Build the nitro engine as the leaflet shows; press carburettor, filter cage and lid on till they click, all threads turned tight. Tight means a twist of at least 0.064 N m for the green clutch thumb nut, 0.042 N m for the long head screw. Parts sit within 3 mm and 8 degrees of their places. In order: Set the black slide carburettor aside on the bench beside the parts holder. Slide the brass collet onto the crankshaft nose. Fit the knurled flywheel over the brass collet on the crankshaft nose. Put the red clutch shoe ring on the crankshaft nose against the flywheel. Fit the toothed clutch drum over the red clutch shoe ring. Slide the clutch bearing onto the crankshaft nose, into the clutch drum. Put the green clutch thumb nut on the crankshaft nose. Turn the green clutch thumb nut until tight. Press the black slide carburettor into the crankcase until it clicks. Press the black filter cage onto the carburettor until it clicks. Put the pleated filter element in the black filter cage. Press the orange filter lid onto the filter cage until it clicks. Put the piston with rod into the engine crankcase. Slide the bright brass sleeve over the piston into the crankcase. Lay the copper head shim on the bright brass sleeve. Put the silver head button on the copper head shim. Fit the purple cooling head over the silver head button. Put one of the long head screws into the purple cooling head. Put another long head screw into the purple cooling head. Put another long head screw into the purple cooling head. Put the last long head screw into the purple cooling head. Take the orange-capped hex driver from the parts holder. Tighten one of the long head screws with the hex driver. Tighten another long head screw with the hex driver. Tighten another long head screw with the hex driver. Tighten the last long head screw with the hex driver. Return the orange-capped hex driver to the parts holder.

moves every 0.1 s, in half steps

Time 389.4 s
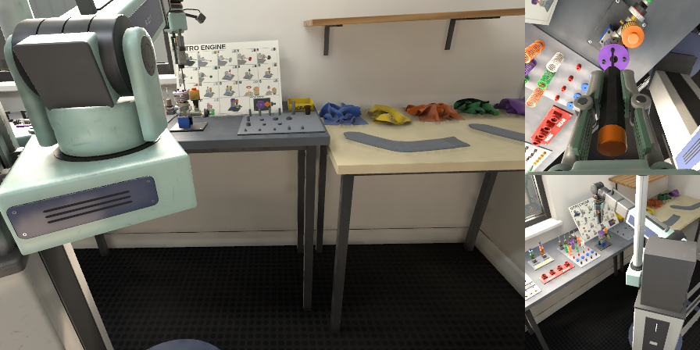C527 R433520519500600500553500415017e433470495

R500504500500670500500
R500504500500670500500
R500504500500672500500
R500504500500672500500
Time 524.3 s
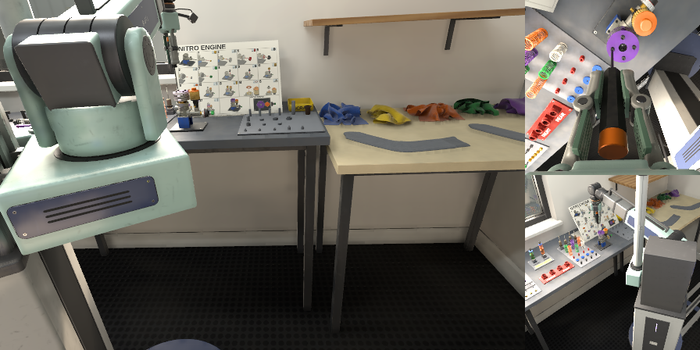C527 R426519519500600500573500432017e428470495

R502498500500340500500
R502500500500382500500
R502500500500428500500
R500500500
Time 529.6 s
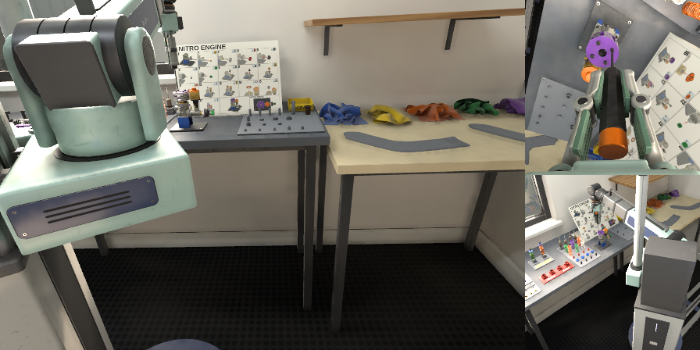C527 R426520519500600500453500588017e428470495

R500506500500550500500
R500506500500566500500
R500506500500582500500
R500506500500586500500
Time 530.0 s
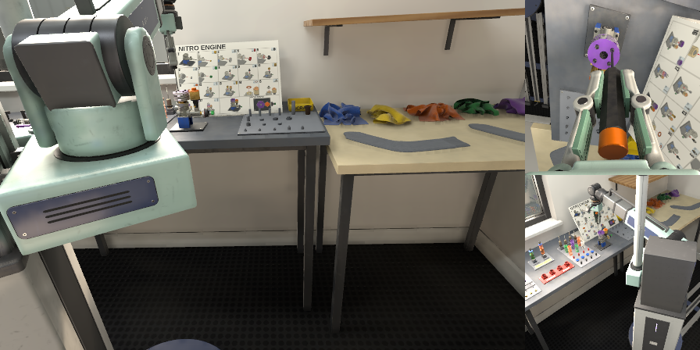C527 R426520519500600500482500598017e428471495

R500506500500574500500
R500506500500556500500
R500506500500542500500
R500506500500536500500
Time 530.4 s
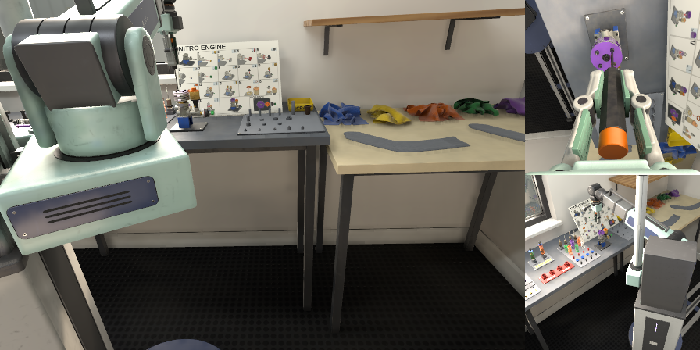C527 R426520519500600500514500599017e428471495

R500506500500532502500
R500506500500532502500
R500506500500530500500
R500506500500532500500
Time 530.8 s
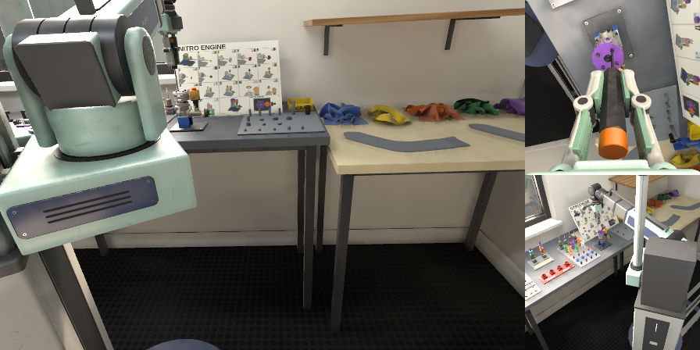C527 R426520519500600500531500595017e428471495

R500506500500532500500
R500506500500532500500
R500506500500530500500
R500506500498534500500
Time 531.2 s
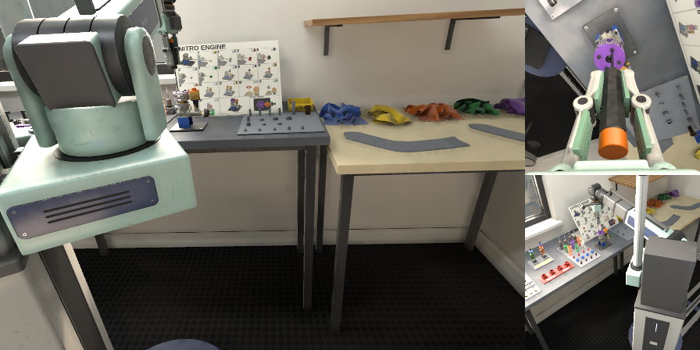C527 R426520519500600500548499588017e428471495

R500506500498548500500
R500506500500566500500
R500506500500582500500
R500506500500588500500
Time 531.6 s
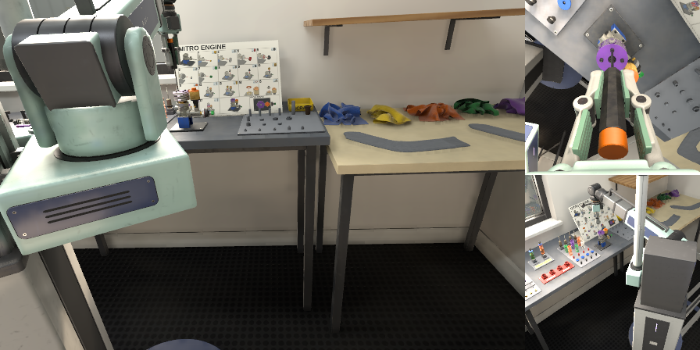C527 R426520519500600500571500570017e428471495

R500506500500588502500
R500506500500582502500
R500506500500560500500
hold
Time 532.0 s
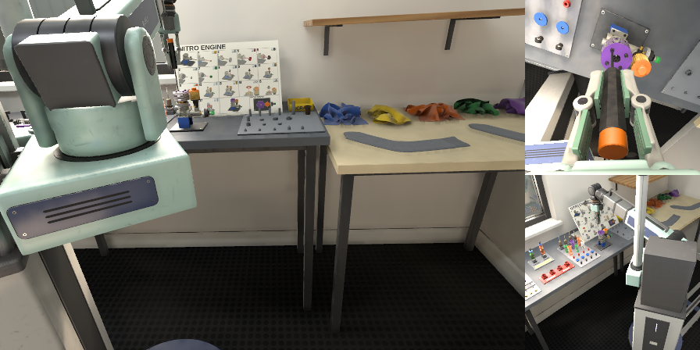C527 R427520519500600500594500534017e428471495

hold
hold
hold
hold
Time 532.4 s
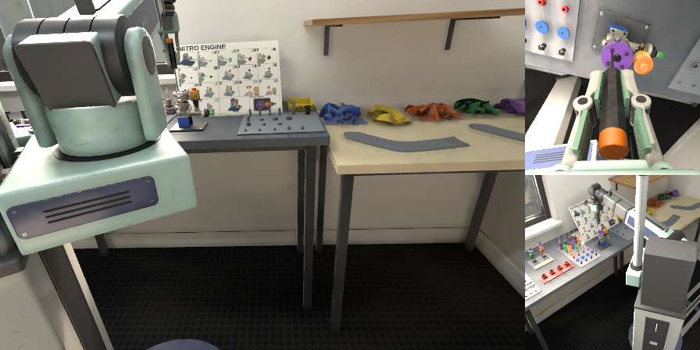C527 R426520519500600500596500528017e428471495

R500498500500488500500
R500494500500470500500
R500492500500428500500
R500492500500388500500
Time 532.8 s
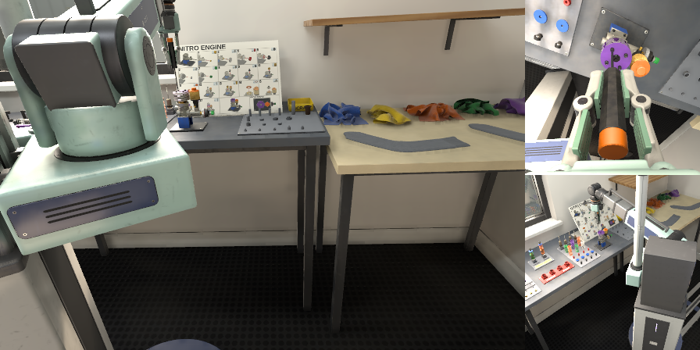C527 R426520519500600500588500547017e428470495

R500496500500356500500
R500498500498342500500
R500500500498336500500
R500500500498334500500
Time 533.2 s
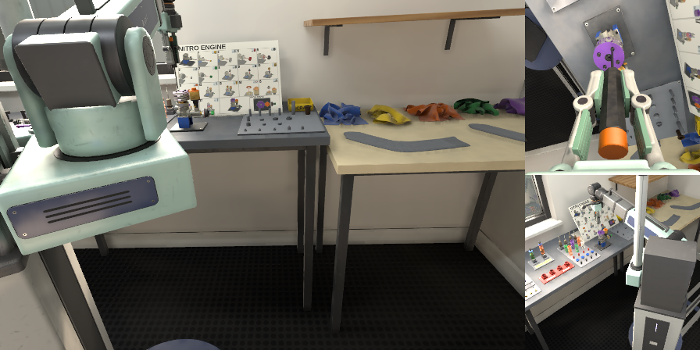C527 R426519519500600500526500596017e428470495

R500500500500332500500
R500500500500332500500
R498500500500332500500
R498500500500332500500
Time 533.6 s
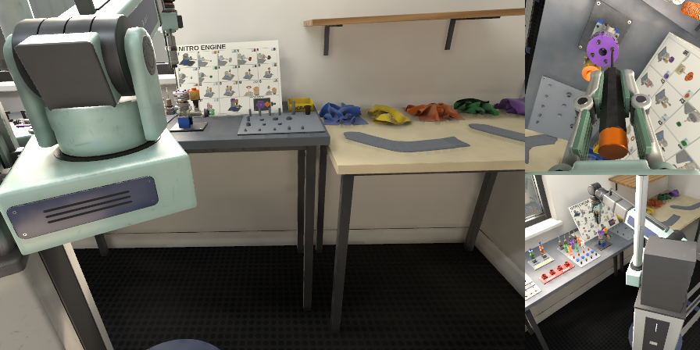C527 R426519519500600500442500581017e428470495

R498500500498330500500
R500500500498330500500
R500500500500330500500
R500500500500332500500
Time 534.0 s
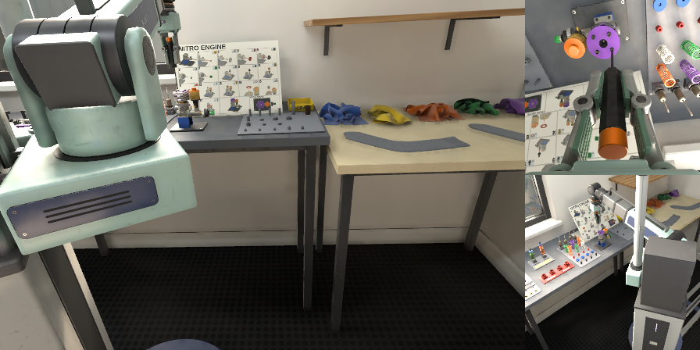C527 R426519519500600500400500506017e428470495

R500500500500332500500
R500498500500332500500
R500500500500332500500
R502500498500332500500
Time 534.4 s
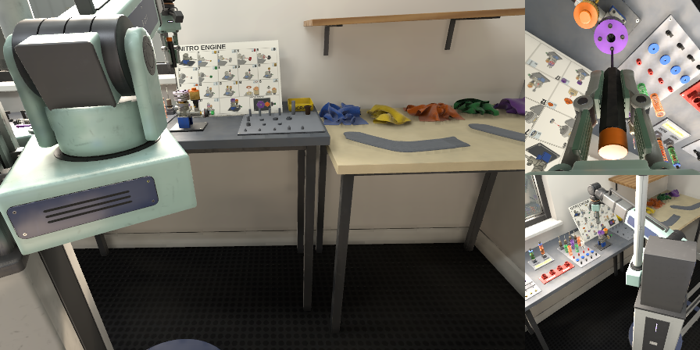C527 R426519519500600500432500426017e428470495

R502500498500332500500
R502500500500330500500
R500500500500330500500
R500500500500330500500
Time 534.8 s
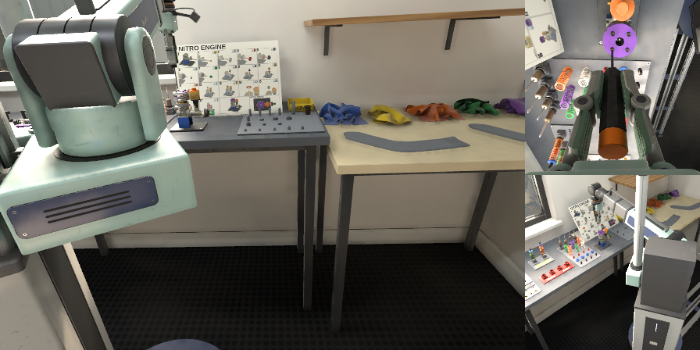C527 R426519519500600500515500401017e428470495

R500500500500332500500
R500498500500332500500
R500498502500332500500
R500500502500340500500
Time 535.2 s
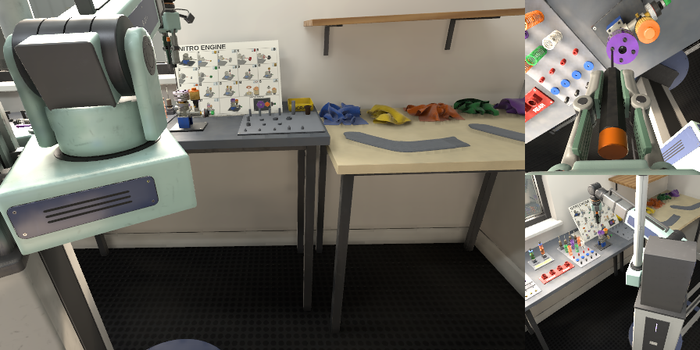C527 R426519519500600500586500449017e428470495

R500500502500380500500
hold
hold
hold
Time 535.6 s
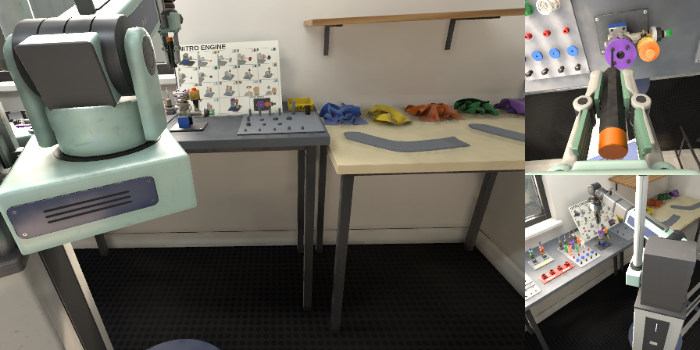C527 R426519519500600500599500488017e428470495

R500500500500496500500
hold
hold
hold
R500506500500506500500
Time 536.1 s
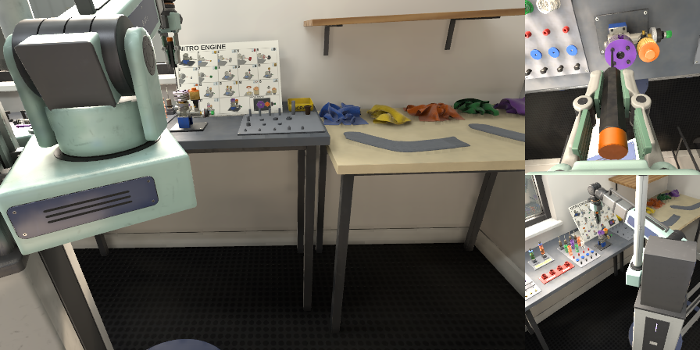C527 R426519519500600500599500489017e428470495

R500512498500516500500
R502512498500538500500
R502508498500560500500
R500504500500578500500
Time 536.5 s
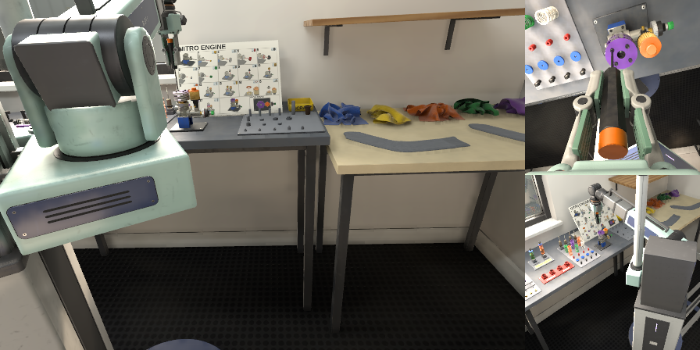C527 R427520519500600500595500469017e428471495

R500504500500588500500
R500502500500592500500
R500500500500592500500
R500500500500592500500
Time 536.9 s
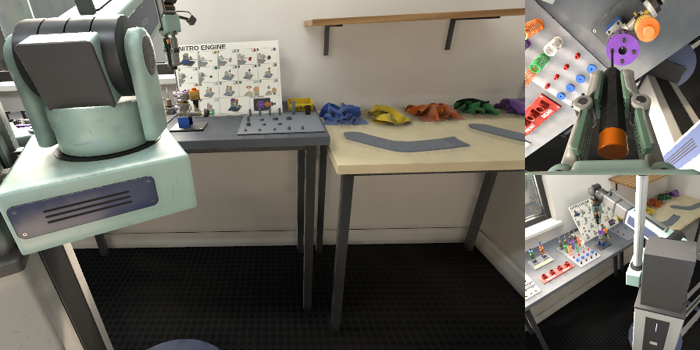C527 R427521519500600500570500429017e428471495

R498500500500588500500
R498500500500574500500
R500500500500476500500
hold
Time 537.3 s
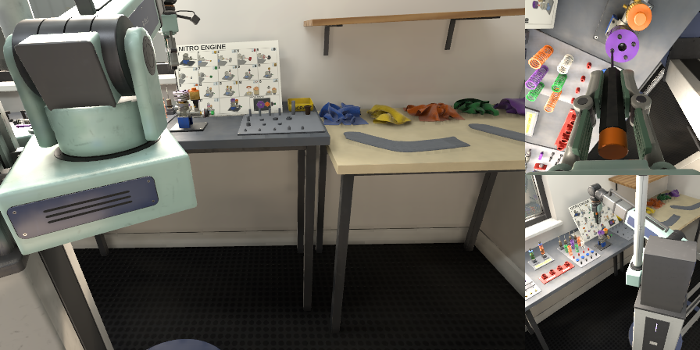C527 R426521519500600500552500414017e428471495

hold
hold
hold
R500500500500514500500
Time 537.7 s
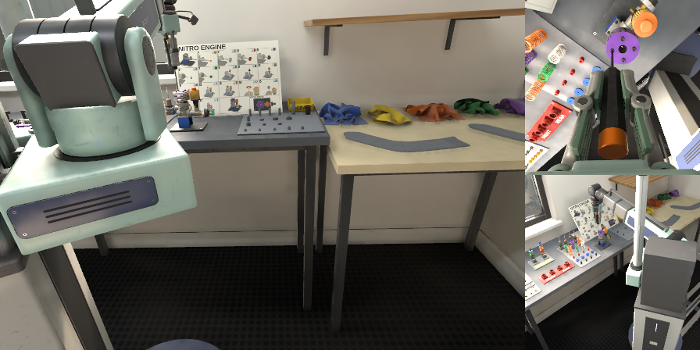C527 R427521519500600500565500424017e428471495

R500500500500532500500
R500500500500532500500
hold
hold
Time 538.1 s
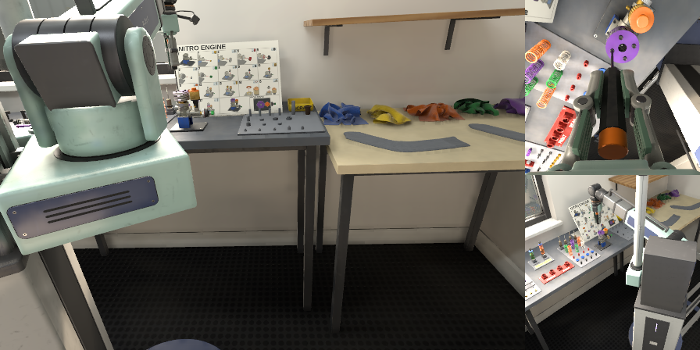C527 R427521519500600500553500415017e428471495

hold
hold
hold
R500500500500526500500
R500500500500552500500
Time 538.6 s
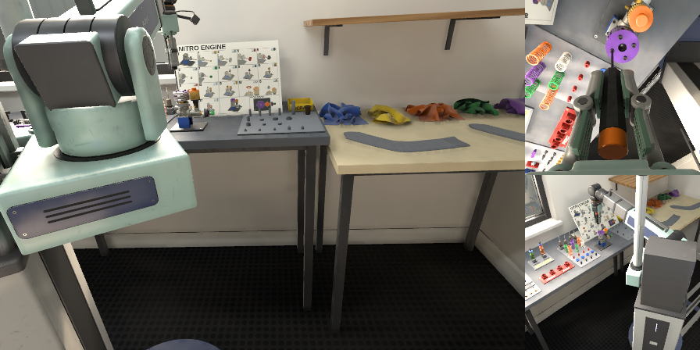C527 R427521519500600500548500412017e428471495

R500500500500572500500
R500500500500576500500
R500500500500560500500
hold
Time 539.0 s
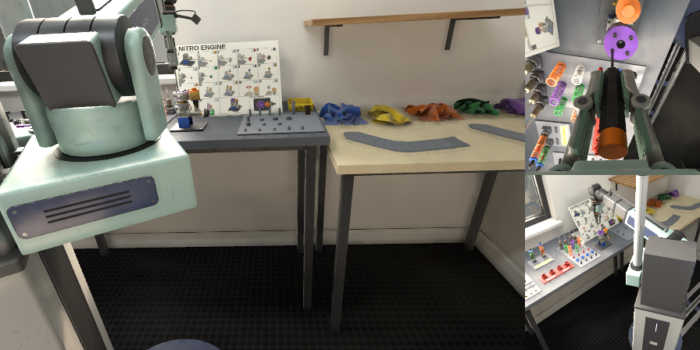C527 R427521519500600500517500401017e428471495

R500500500502518500500
hold
hold
hold
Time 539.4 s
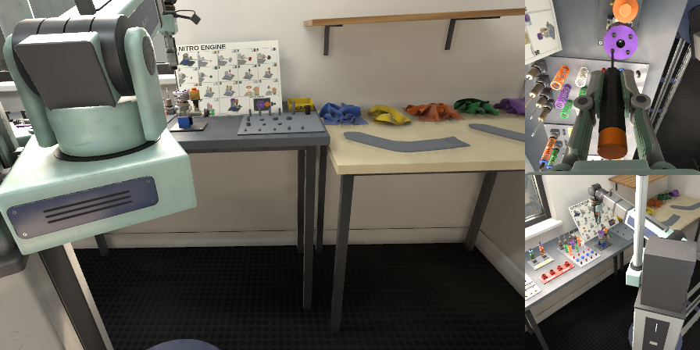C527 R427521519500600500510500400017e428471495

R500500500500460500500
R500498500500424500500
R500490500500422500500
R500482500500442500500
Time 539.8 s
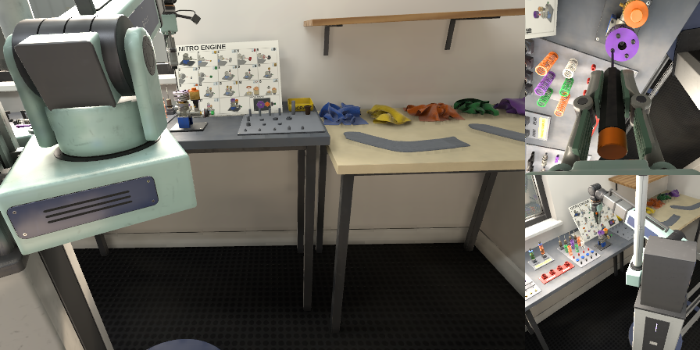C527 R427520519500600500540500408017e428471495

R499480494500450500500
R499484488500440500500
R500490476500426500500
R499494470500418500500
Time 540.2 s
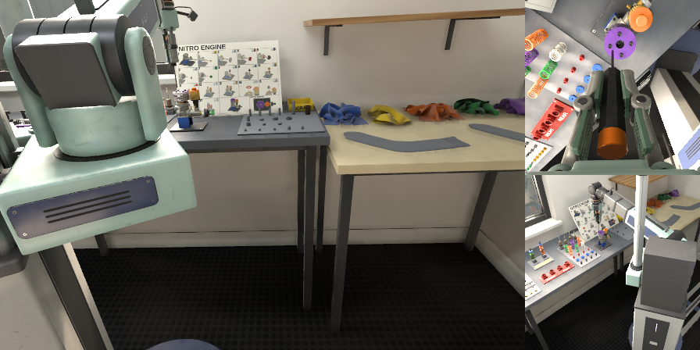C527 R426518517500600500567500425017e428469494

R499500468500414500500
R500502474500412500500
R498504482498412500500
R499502492498416500500
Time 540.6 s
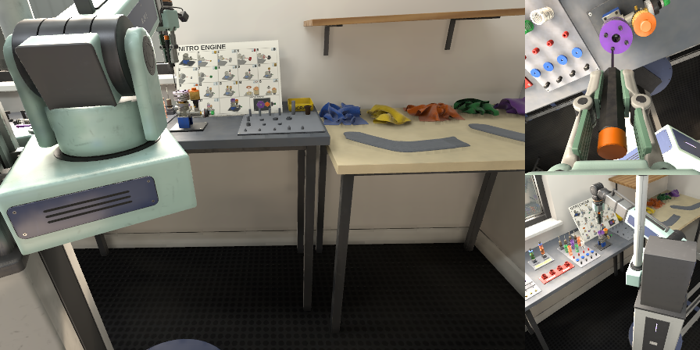C527 R426518513500600500593500463017e428469489

R500500498500438500500
R500500500500464500500
hold
hold
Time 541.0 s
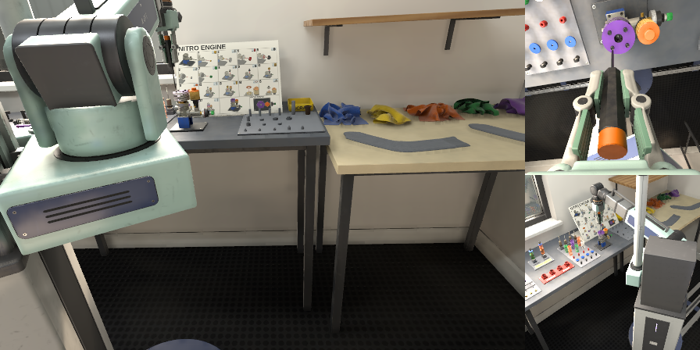C527 R426518513500600500599500483017e428469489

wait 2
R500502500500506500500
R500506502500510500500
R500514502500510500500
R500518502500512500500
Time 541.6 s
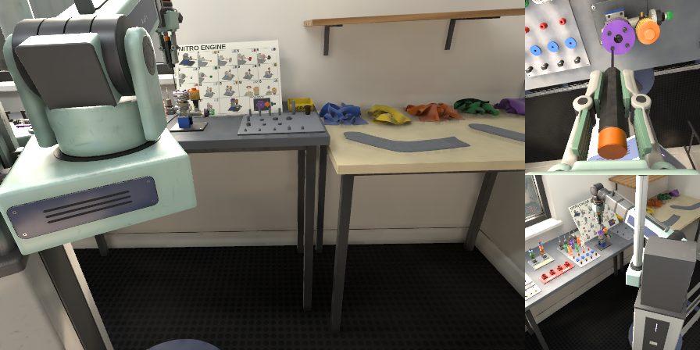C527 R426519513500600500598500480017e428470489

R500516500500530500500
R500510500500554500500
R500504500500576500500
R500504500500586500500
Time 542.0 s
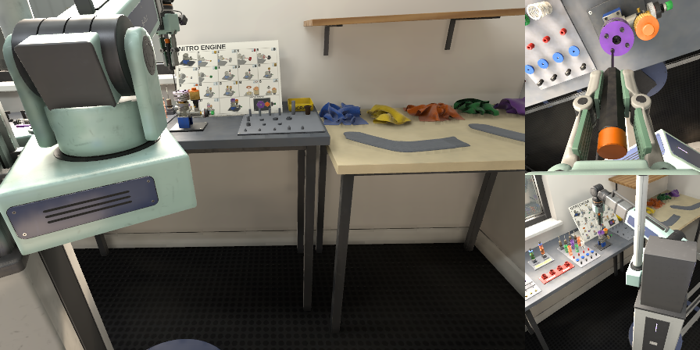C527 R426520513500600500591500459017e428471489

R500504500500592500500
R500504500500592500500
R500504500500594500500
R500504500500590500500
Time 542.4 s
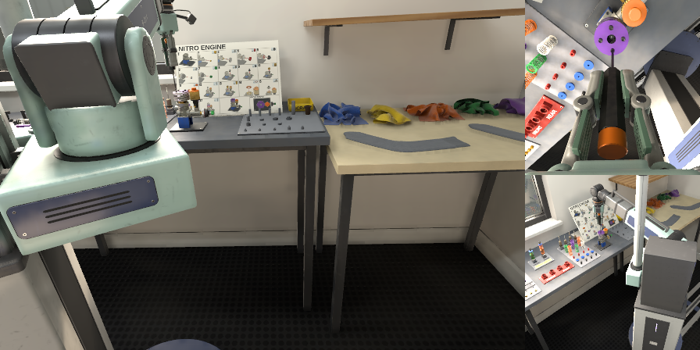C527 R426520513500600500562500422017e428471489

R500504500500576500500
R500504500500558500500
R500502498500542500500
R500502498500534500500
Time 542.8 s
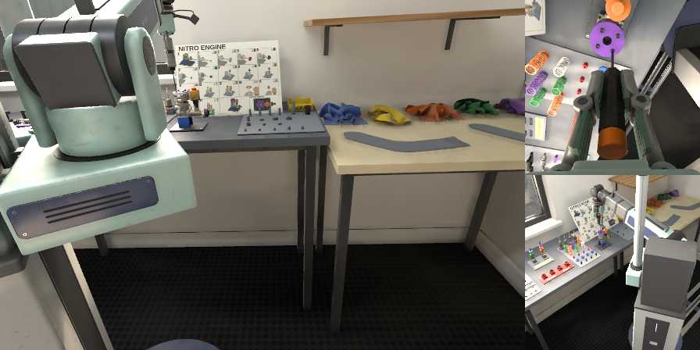C527 R426521513500600500531500405017e428471489

R500502498500532500500
R500500500500500500500
hold
hold
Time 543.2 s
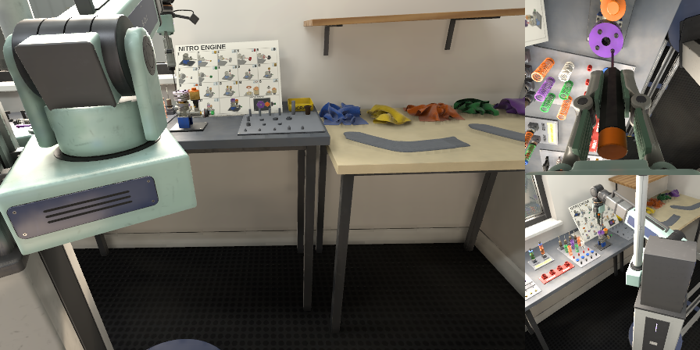C527 R426521513500600500524500403017e428471489

hold
hold
R500500500500516500500
R498500500500530500500
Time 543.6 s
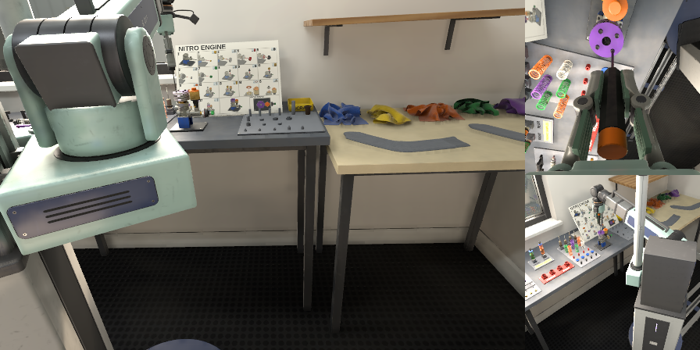C527 R426521513500600500526500403017e428471489

R498500500500532500500
hold
hold
hold
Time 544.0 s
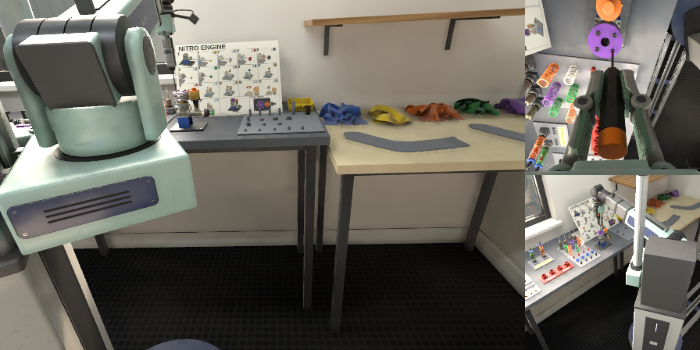C527 R426521513500600500513500401017e428471489

hold
hold
R500500500500496500500
R500500500500492500500
R500498500500484500500
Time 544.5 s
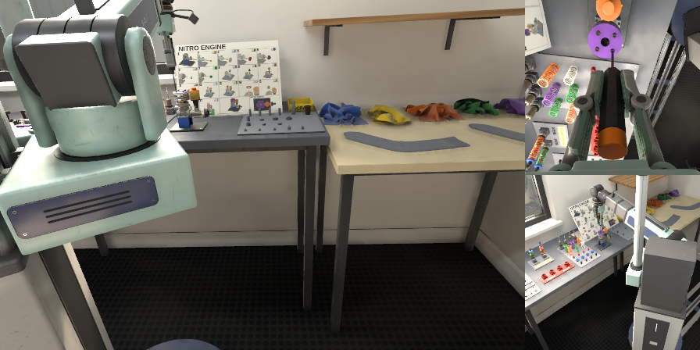C527 R426521513500600500514500401017e428471489

R500494500500478500500
R502486502500478502500
R506478503
R525472508500510500500
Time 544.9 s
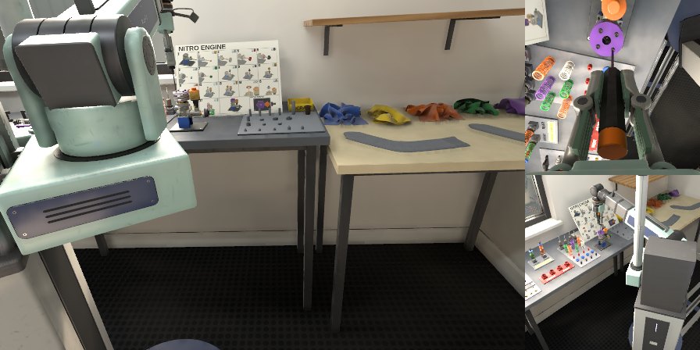C527 R426520513500600500523500403017e428470489

R545470512500540500500
R574474522500576500500
R599478528500606500500
R619488534500626500500
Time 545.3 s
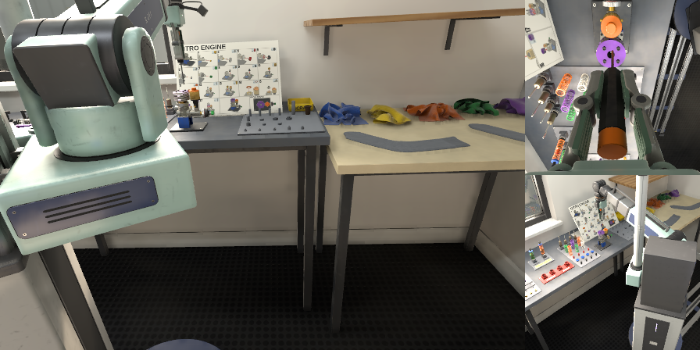C527 R436515516499600500494500400017e436466492

R630496537500638500500
R634510539500644500500
R634518539500648498500
R636526538500650498500
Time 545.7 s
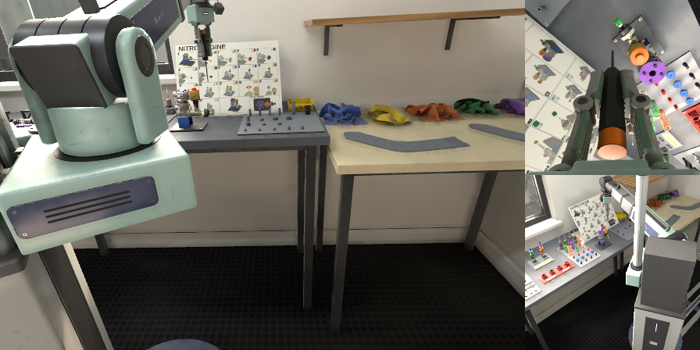C527 R456515521499600500428500431017e453466498

R636528538500650498500
R636530536500650500500
R636530538500650500500
R636530538500650500500
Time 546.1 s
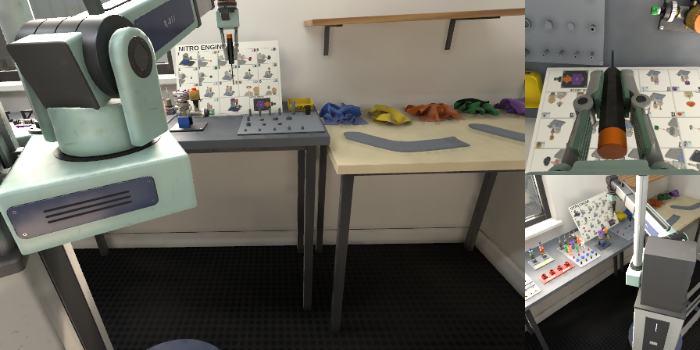C527 R476520527499600500400499503017e471470504

R636530538500650498500
R636530538500650498500
R636532536500650498500
R636534538500650500500
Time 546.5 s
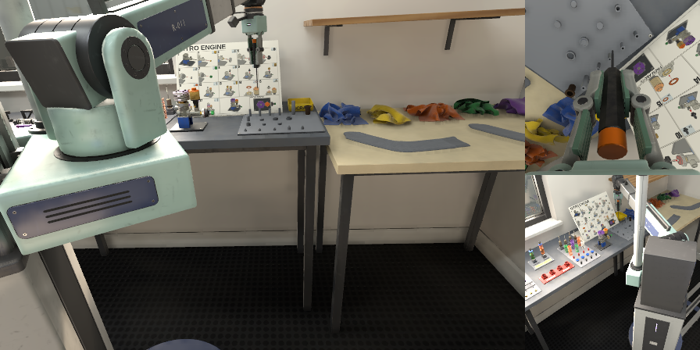C527 R495524533500600500425500566017e489473510

R634536539500648500500
R630540537500644500500
R621540534500636498500
R601542527502614498500
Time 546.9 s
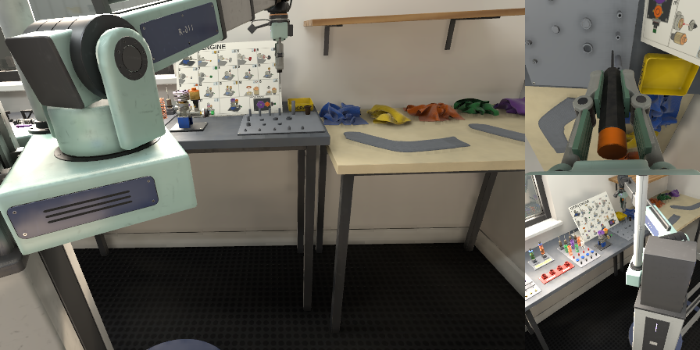C527 R517531539500600500502500600017e507478517

R576542522502588498500
R547536512502556498500
R525528506500530500500
hold
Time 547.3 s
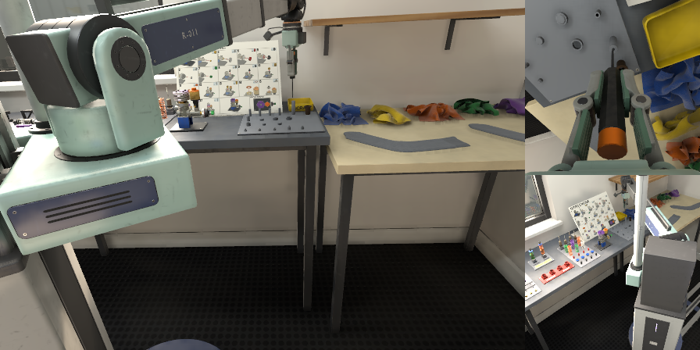C527 R527537542500600500540500592017e515483520

hold
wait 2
R500500500
R500504502
R500510502
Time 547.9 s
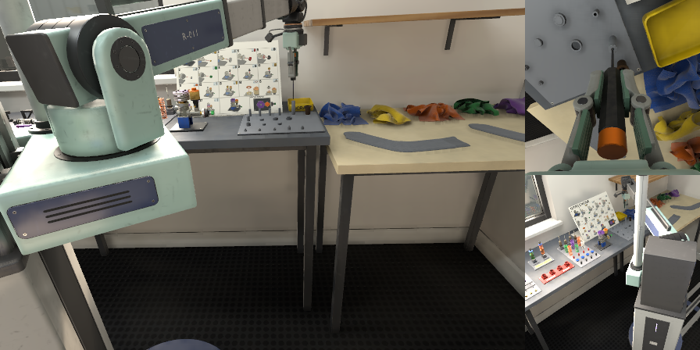C527 R528538542500600500542500591017e516484520

R500514502
R500516500
R500516500
R500516500
